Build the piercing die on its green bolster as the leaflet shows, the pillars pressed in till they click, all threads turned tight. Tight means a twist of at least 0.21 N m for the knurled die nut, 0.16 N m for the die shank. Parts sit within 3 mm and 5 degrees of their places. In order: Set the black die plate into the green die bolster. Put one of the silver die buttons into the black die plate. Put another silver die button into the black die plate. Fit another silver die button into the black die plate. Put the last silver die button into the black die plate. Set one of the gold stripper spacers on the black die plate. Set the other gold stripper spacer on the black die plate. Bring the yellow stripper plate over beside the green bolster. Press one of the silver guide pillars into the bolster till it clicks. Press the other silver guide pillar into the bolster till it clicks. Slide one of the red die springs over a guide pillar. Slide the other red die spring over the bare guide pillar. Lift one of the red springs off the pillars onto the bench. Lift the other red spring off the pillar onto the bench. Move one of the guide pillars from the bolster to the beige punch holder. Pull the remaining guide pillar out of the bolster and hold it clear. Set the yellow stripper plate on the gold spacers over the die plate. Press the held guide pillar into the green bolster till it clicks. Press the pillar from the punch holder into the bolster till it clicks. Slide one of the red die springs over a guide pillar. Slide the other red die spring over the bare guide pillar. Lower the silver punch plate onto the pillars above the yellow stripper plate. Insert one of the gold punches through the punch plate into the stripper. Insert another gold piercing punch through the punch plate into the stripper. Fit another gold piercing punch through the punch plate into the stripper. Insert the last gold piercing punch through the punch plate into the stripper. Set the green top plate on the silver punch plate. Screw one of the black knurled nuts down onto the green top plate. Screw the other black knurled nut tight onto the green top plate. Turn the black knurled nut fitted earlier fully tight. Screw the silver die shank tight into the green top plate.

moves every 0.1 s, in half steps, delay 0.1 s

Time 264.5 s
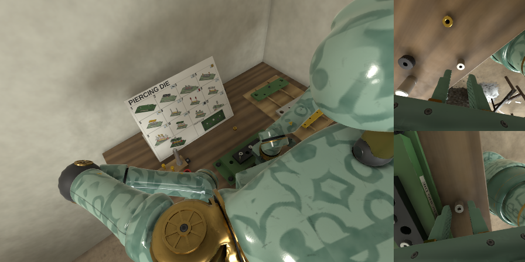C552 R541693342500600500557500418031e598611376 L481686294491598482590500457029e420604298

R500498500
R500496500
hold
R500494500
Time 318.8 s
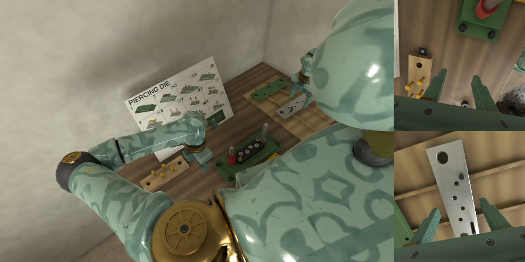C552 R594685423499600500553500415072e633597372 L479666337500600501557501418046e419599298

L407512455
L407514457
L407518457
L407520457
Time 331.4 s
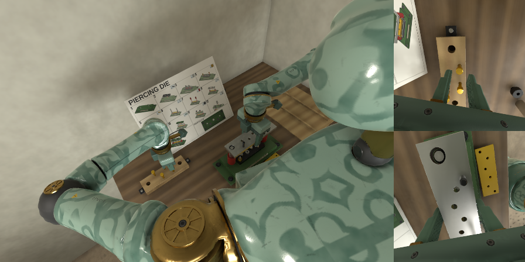C552 R529666362500600501557500418058e597591380 L451678346500600501534501406028e414603286

R501556498
R501542498
R500514498
hold
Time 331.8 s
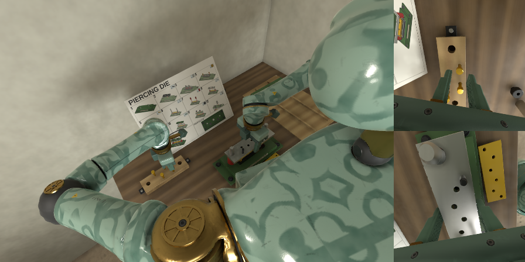C552 R529677362500600501557501418058e596598379 L451678346500600501534501406028e414603286

hold
hold
R502488500 L516480500500498500500
R502476500 L537458501500496500500
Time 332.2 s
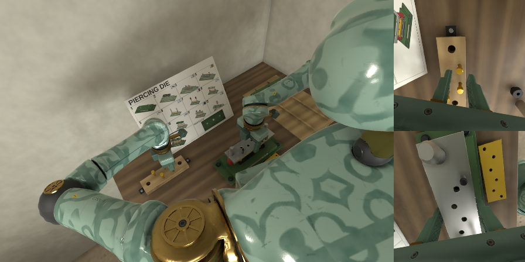C552 R529677362500600501557500418058e596598379 L451678346500600501534501406028e414603286

R500452500 L559444504500492500500
R500432498 L576440506500490500500
R500424498 L584442506500490500500
R502426501 L586446508500492500528
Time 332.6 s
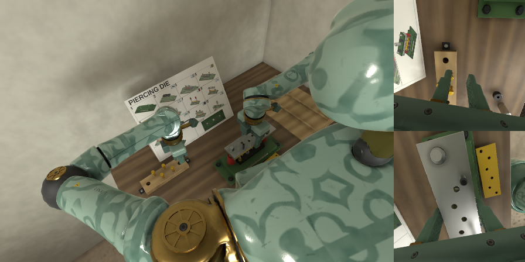C552 R529667362500600501557500418058e596593380 L465666347500600501540501408028e416599293

R518442516 L590450507500492500500
R539462532 L595456508500490500500
R561478549 L599464509500490500500
R575482564 L599474509500490500500
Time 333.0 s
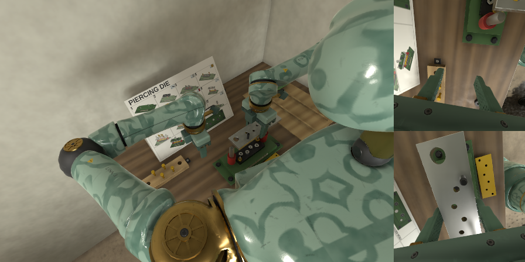C552 R535658366500600501558501418058e602586380 L484656349500600501546501411056e423594307

R580488569 L598496507500490498500
R579492570 L594518506500490498500
R579496570 L575550504500490500500
R579498571 L554574503500490500500
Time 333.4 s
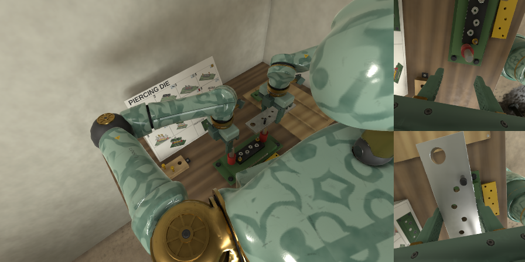C552 R552657381500600500558500418058e620583378 L505657351500600501553501415056e437592322

R578504568 L529572501501492498500
R578510568 L510558500
R578514568 L501534498502498500500
R578520568 L500512498
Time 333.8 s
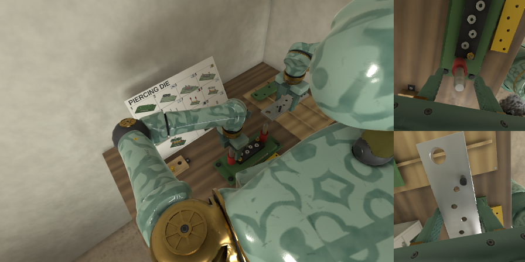C552 R569660397500600500558500418058e633583373 L511671352500600501557500418056e444602325

R575528564
R573536563
R567548558
R560558551
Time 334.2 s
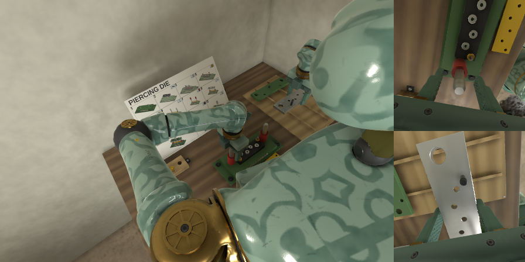C552 R585668411500600500558500418058e639586370 L511672352500600501557501418056e445603325

R550572544
R537578532
R521570518
R508554508
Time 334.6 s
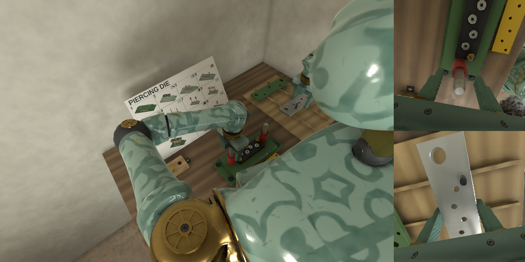C552 R595685419500600500557500418058e637595370 L511672352500600501557501418056e444603325

R498532500
R498514499
R496504499
R497502497
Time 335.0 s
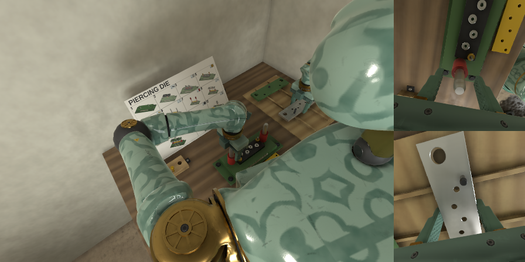C552 R596693420500600501557501418058e634600371 L511672352500600501557501418056e444603325

hold
hold
hold
R500498498500500500510 L500522500500500500490
L502542500
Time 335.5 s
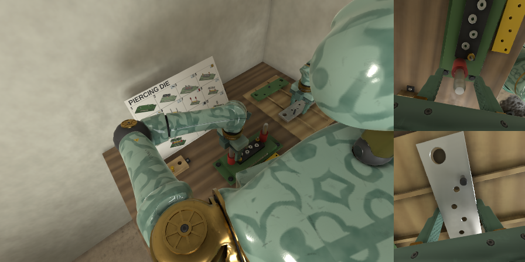C552 R595694420500600501557501418058e634601371 L511672352500600501557501418056e444603325

L502542500
R501496498 L500528500
R501476498 L500516500
R494450493 L500504498500500498460
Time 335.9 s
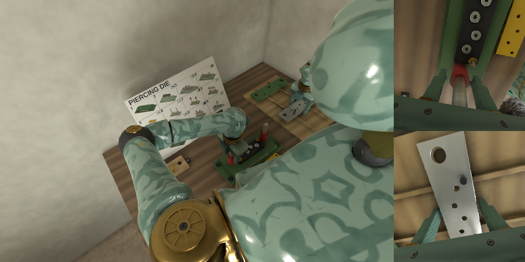C552 R595694420500600501557501418068e634601371 L511679352500600501557501418046e446608324

R476436477 L500500498500500498460
R457434459 L500496498500500500490
R442442446 L500478498500500500490e498492500
R434456440500500500488 L500460500500500500490
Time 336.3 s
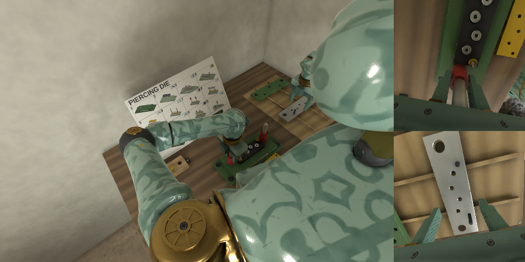C552 R590681415500600501557501418068e638594370 L511681352500600500557500418029e446609324

R429468437 L500442500
R428478433e475486514 L500432500
R426482433 L500426498
R426486431 L500426498
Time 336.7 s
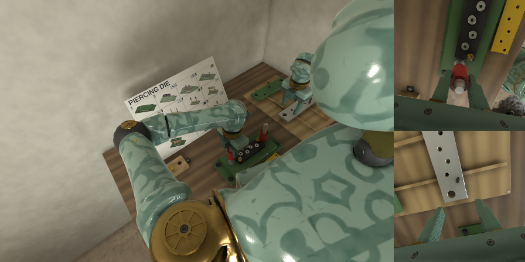C552 R578675404500600501557501418056e635590372 L511671352501600501557500418029e444602325

R426490433 L500428500
R426494431498500500500 L498430499
R426496431 L489442490
R426498433 L478462478
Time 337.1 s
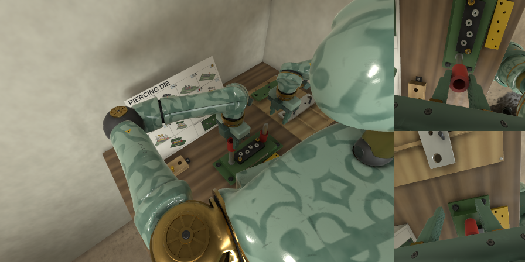C552 R560672388500600501557501418056e626590376 L511654352500600501557500418029e443590327

R439500443 L462498464
R455500457 L450534454e451530458
R474500477 L449558453e454552454
L455570459e460554454
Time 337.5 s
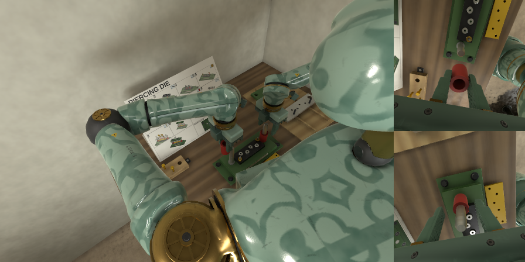C552 R547672376500600501557500418056e615592379 L503653345501600501557500418029e435589321

L463578466
L470582470
L476586477
L481586482
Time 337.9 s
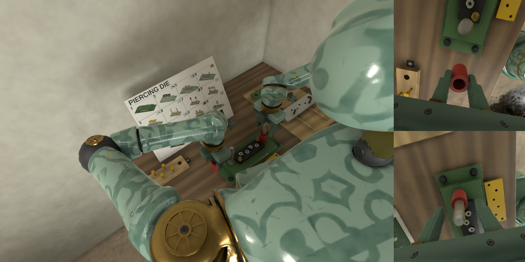C552 R546672375500600501557500418056e614592379 L495669338500600500557500418029e428601311

L489572490
L495556495
L500538498
L502524500
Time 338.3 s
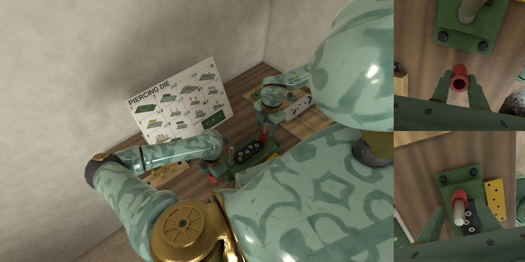C552 R546672375500600500557500418056e614592379 L492686335500600500557500418029e428612306

L502514500
L500508500
hold
L500500498
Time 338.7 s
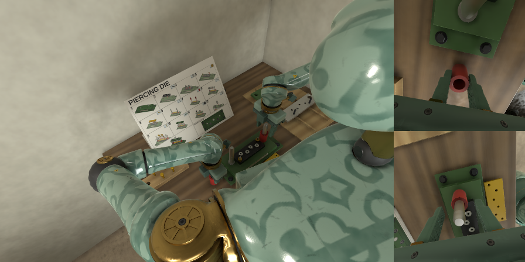C552 R546672375500600500557500418056e614592379 L492690335500600501557500418029e429614306

hold
hold
R501520498500500500490 L500498500500500500513
R501542498
R500542498
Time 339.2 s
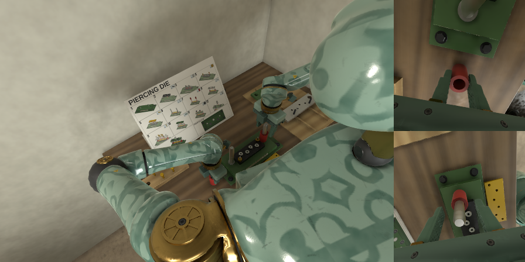C552 R546674375500600500557500418056e614593379 L492690335500600501557500418031e429614306

R500530500
R500516500500500502500
hold
hold
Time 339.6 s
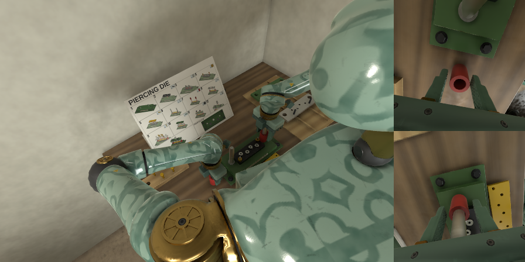C552 R546681375500600500557500418046e613597378 L492689335500600501557500418042e429614306

hold
R500498500500500500460
R500498500500500500460
R501498498500500500490
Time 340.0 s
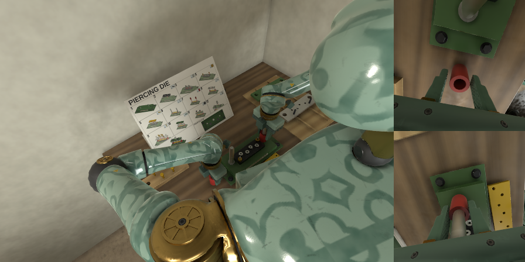C552 R546681375499600500557501418030e613597378 L492689335500600501557500418042e429614306

R501498498500500500490
R500488498500500500490
R500470498
R501450498 L501498498
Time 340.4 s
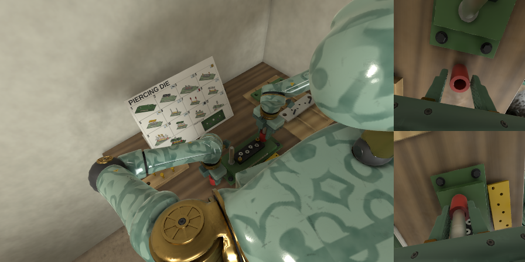C552 R546679375499600500557501418030e613597378 L492690335500600501557500418042e429614306

R501436498
R501430498
R500428498
R500426498 L502486500
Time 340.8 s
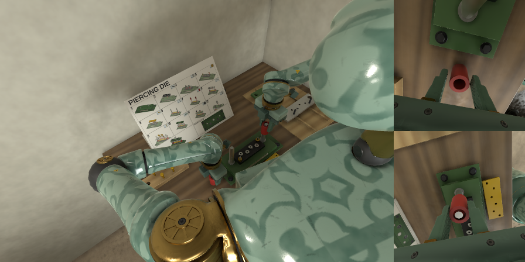C552 R546668375499600500557501418030e615590379 L492689335500600501557500418042e429614306

R501426498 L505464503
R507436502 L519448518
R515450513 L542444537
R529480528 L560450553
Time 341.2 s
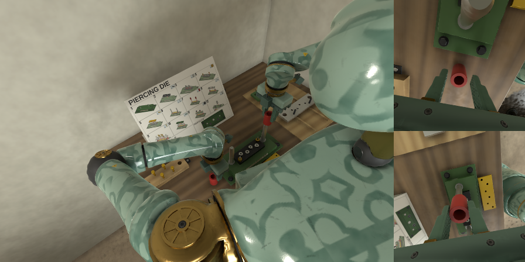C552 R547651375499600501557501418030e617581378 L495682338500600501557500418042e429610309

R546518545 L568460560
R553548549 L563476555500500500510
R550564544 L547496542
R539572536 L528508524
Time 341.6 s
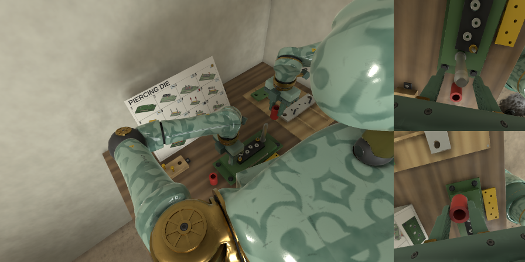C552 R556656385499600500557500418030e625582376 L508675350500600500557500418052e441606322

R532580529 L511506510
R526584524
R521588518
R513580513
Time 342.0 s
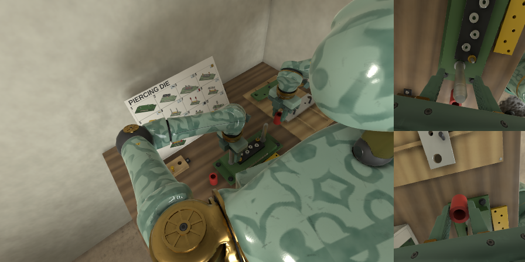C552 R563674391500600500557500418030e628590375 L511676352500600500557500418052e445607324

R508566506
R502546501
R500530498
R500518498
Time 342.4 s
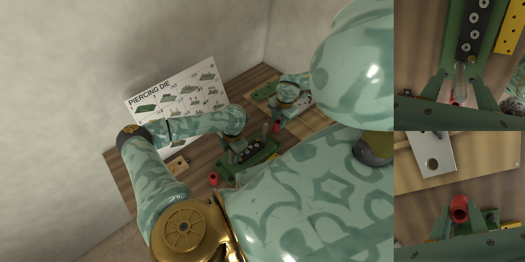C552 R564687392499600500557500418030e626598375 L511676352500600501557500418052e445607324

R500510498
R500506500
hold
hold
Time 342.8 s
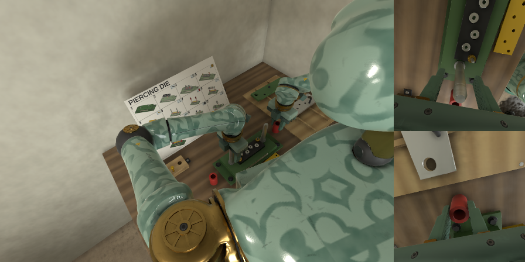C552 R564690392499600500557501418030e626600374 L511676352500600501557500418052e445607324

R500498498500500500512 L502516500500500500480
L502530500
L502530500
R500494500 L500520500
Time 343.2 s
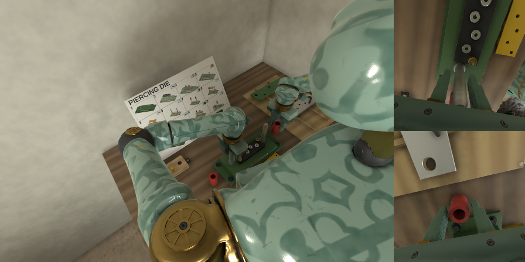C552 R564690392499600500557501418042e626600374 L511679352500600500557500418032e445609324

R502472500 L500510498
R506448499 L500502498500500500468
R522430499
R545426497
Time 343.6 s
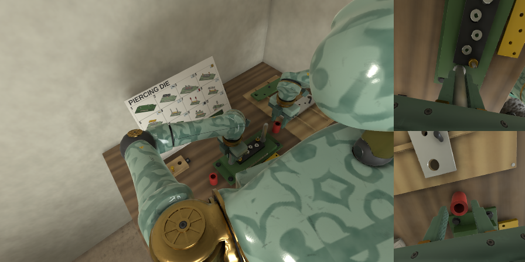C552 R565682392499600500557501418042e628597374 L511682352500600500557500418017e446611323

R571444495
R591468494
R599492494 L500492500
R598504495 L500486500
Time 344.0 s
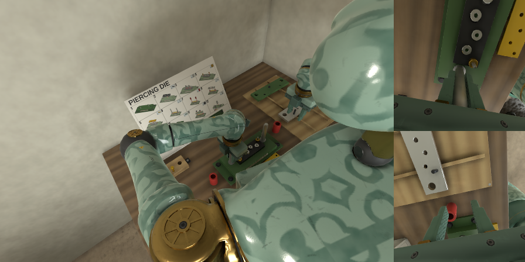C552 R581672391499600501557501418042e642589368 L511682352500600500557500418017e446611323

R581512495 L500480500
R561512496 L500476500
R534508496 L500480500
R512504499 L500490500
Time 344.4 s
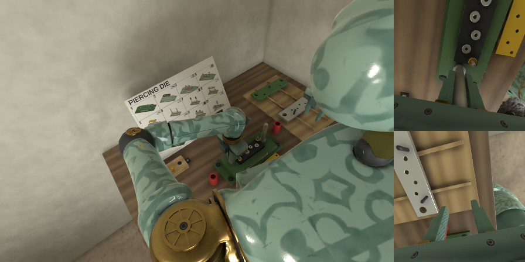C552 R597674390499600500557501418042e654589359 L511679352500600500557500418017e445609324

L500492500
hold
hold
hold
L500488498
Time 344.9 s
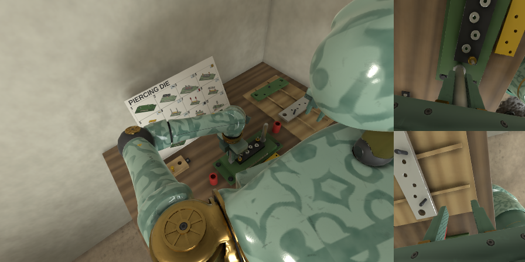C552 R597675390499600500557501418042e655589358 L511678352500600500557500418017e445608324

L496476499
L477468499500498500500
L455468501e464482480
L429474503500496500500e448486463
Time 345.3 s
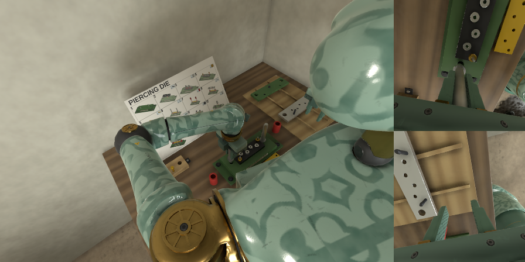C552 R597675391499600500557501418042e655589358 L509674352500600501557500418017e443605324

L409484506500496500500
L401492506500496502500
L400494504500496502500
L400496504500494500500
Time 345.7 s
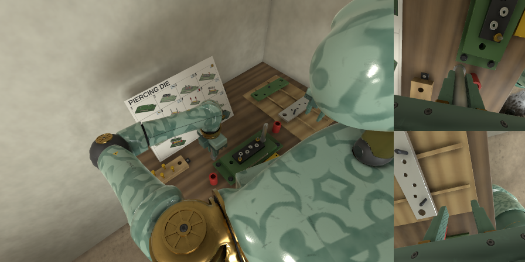C552 R597675391499600500557501418042e655589358 L491671353500600501559500420017e431603314

L400502504500494500500
L400506504
L406510504500496502500
L424516502
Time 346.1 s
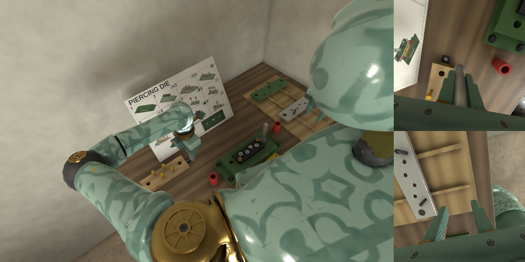C552 R597675391499600500557501418042e655589358 L469671354501600501562500422017e421601302

L447520501500496500500
L473512500
L492502500
L500498500
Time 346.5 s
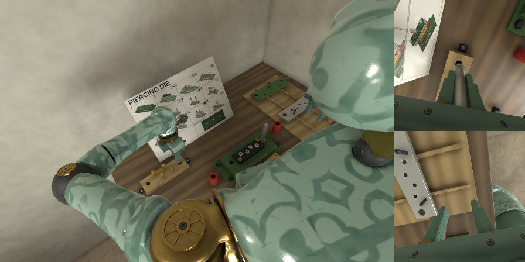C552 R597675391499600500557501418042e655589358 L457675355501600501564500423017e418602296

hold
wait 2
L502498500
hold
L502498500
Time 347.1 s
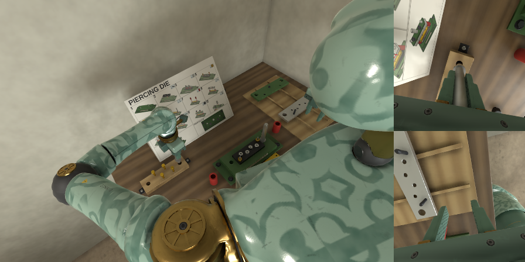C552 R597675391499600500557501418042e655589358 L457675355500600501564500423017e418602296

hold
hold
L500508498
L500516498
L500516500
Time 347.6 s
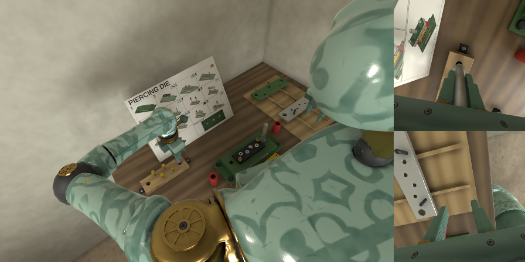C552 R597675391499600500557501418042e655589358 L457676355500600501564500423017e418603296

L500510500
L502510500
L501510498
L500506498
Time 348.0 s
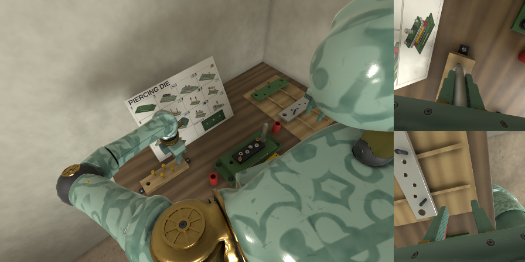C552 R597675391499600500557501418042e655589358 L457679355500600501564500423017e419605296

hold
hold
hold
L502506500
L502514500
